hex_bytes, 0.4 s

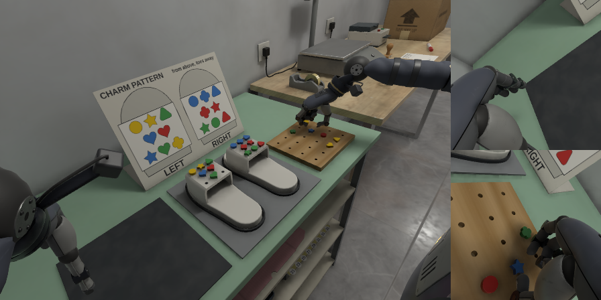R 255 457 737, -3 100 0, -98 -3 18, 16, tips 17 25 106, 17 69 108, 7 44 74, -10 40 66, -21 39 59. L -257 316 204, 0 100 0, 68 0 -73, 96, tips 15 12 123, 21 -103 125, 4 -106 126, -13 -107 121, -28 -104 102. Camera 491, -6 58 81, 100 10 0

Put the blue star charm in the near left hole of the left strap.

7FF7FC86E800800800D48800800800800800800800800800800800800800800800800800800800800800000800800800800800800800800800800800800800800800
